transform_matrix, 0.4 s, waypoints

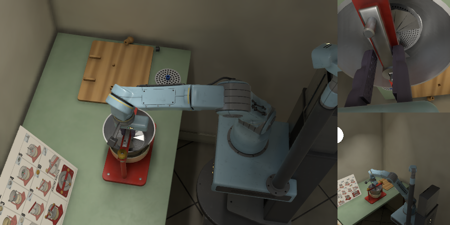R 515 192 190, 0 -1 -100, 100 0 0, 21. Base. Camera 324 932 1473, 4 -55 -84, -99 -13 4
matrix: 0.000 1.000 -0.001 0.515 1.000 0.000 -0.013 0.192 -0.013 -0.001 -1.000 0.190; gripper: 0.021
base: 0.000 0.000 0.000

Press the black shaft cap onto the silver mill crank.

matrix: 0.000 1.000 0.000 0.516 1.000 0.000 -0.010 0.190 -0.010 0.000 -1.000 0.201; gripper: 0.027
